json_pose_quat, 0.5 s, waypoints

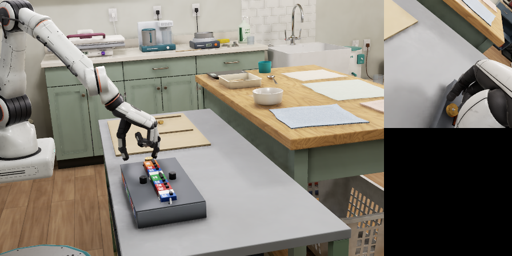R 494 -325 81, -6 0 -100, 100 2 -6, 48, tips 21 18 176, 21 115 178, 9 62 105, -14 57 94, -30 56 85. Base. Camera 339 -1883 605, 20 94 -27, 97 -23 -5
{"arm": {"position": [0.494, -0.325, 0.081], "rotation": [0.021, -0.699, -0.714, 0.018], "gripper": 0.048, "thumb": [0.021, 0.018, 0.176], "index": [0.021, 0.115, 0.178], "middle": [0.009, 0.062, 0.105], "ring": [-0.014, 0.057, 0.094], "little": [-0.030, 0.056, 0.085]}, "base": [0.000, 0.000, 0.000]}

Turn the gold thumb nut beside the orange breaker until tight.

{"arm": {"position": [0.453, -0.334, 0.081], "rotation": [0.020, -0.700, -0.714, 0.019], "gripper": 0.049, "thumb": [0.021, 0.019, 0.176], "ring": [-0.014, 0.057, 0.093], "little": [-0.031, 0.056, 0.084]}}
